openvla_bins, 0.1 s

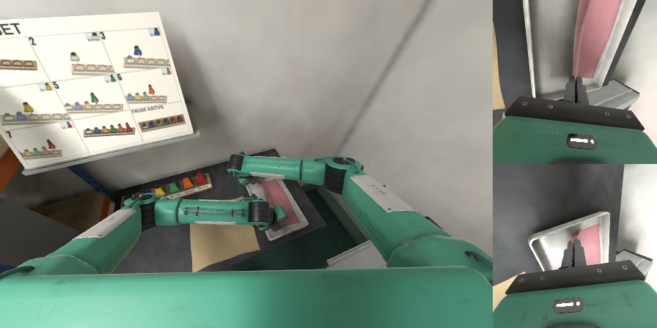R 67 87 826, 50 41 76, 79 -57 -22, 2. L 143 243 692, 50 40 77, 80 -57 -22, 2. Base. Camera 730, 0 -65 -76

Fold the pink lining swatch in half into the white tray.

124 132 131 128 130 127 0 124 132 131 129 130 126 10 128 128 128
